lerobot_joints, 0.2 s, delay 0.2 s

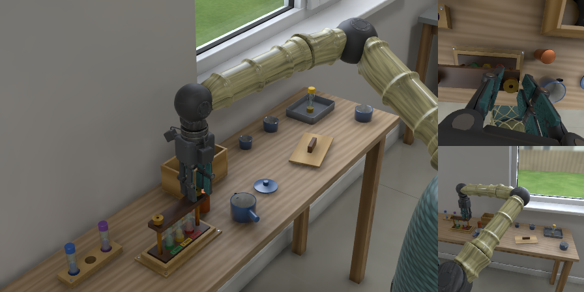R joints 115 30 75 103 110 84 88, 704 -17 139, 0 0 -100, -33 -94 0, 35. Torso joints 413. Camera 11 980 1001, 45 -72 -52, -85 -53 -1
{"j1.pos": 114.7, "j2.pos": 30.1, "j3.pos": 75.5, "j4.pos": 102.8, "j5.pos": 110.3, "j6.pos": 83.9, "j7.pos": 88.1, "grip.pos": 31, "t1.pos": 412.6}

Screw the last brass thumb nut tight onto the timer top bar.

{"j1.pos": 111.2, "j2.pos": 30.7, "j3.pos": 80.0, "j4.pos": 102.7, "j5.pos": 107.9, "j6.pos": 87.0, "j7.pos": 41.1, "grip.pos": 31, "t1.pos": 412.5}
